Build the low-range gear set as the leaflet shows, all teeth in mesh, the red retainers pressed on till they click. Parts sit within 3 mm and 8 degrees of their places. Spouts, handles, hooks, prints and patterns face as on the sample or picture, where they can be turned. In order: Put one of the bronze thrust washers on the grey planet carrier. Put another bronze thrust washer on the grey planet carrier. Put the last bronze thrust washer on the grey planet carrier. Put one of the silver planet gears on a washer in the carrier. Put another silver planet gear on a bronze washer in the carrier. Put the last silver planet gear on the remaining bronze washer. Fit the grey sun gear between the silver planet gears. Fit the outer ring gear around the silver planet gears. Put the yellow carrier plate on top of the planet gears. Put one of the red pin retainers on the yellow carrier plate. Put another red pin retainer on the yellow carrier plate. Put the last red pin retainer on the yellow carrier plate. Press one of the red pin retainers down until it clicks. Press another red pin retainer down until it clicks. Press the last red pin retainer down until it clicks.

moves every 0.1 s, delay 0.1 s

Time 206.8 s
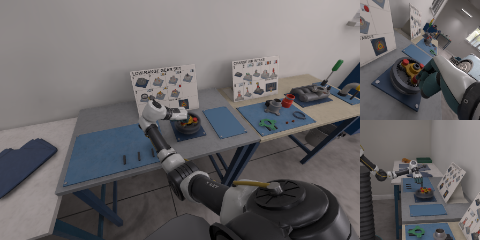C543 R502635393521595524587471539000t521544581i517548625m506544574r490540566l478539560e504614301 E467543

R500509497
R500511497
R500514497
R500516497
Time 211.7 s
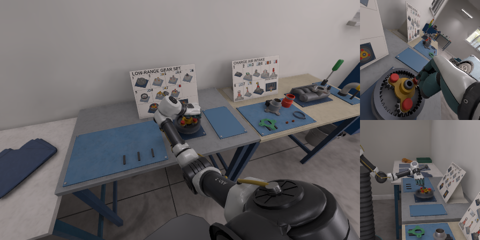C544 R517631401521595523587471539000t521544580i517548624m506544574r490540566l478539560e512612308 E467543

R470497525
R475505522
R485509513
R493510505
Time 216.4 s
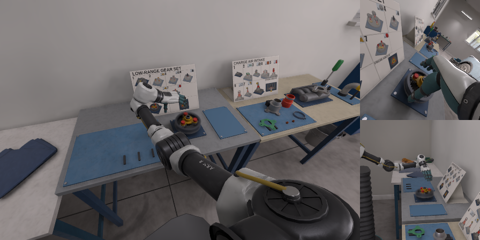C544 R492622409521595523587471539096t515489623i520602625m504605625r487601623l473600604e494594316 E467543

Rt500499500
Rl500501500
hold
Rl500501500
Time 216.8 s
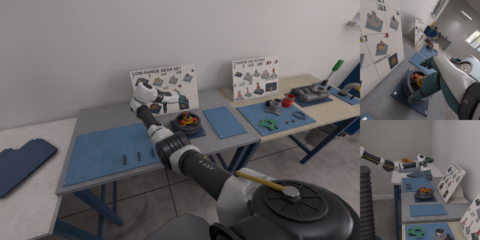C544 R492622409521595523587471539096t515487623i520601626m504607625r487606622l472604603e494594316 E467543

hold
hold
hold
hold
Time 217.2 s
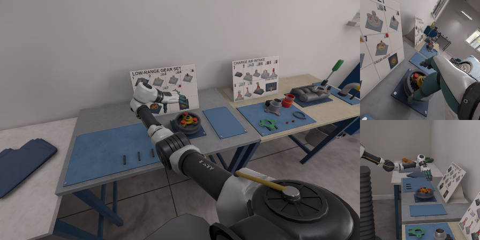C544 R492622409521595523587471539096t515488623i520601626m504607625r487606622l472603603e494594316 E467543

hold
hold
hold
hold
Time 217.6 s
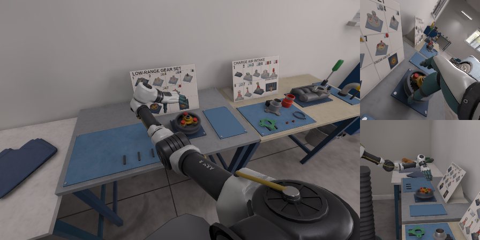C544 R492622409521595523587471539096t515488623i520601626m504607625r487606622l472603603e494594316 E467543

done
